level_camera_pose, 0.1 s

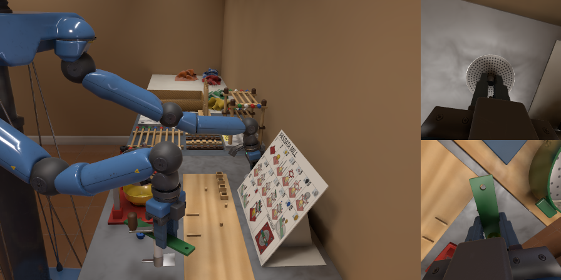R -88 544 677, 0 100 0, -56 0 -83, 31. L 221 660 1259, 21 98 3, 12 0 -99, 15. Base. Camera 683, 2 37 93, 100 -4 0
R478636419500600500444500417031 L555665565521598503512500401015 B500500500

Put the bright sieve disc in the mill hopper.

R478636419499600500464500407012 L555664565521598502512500401000
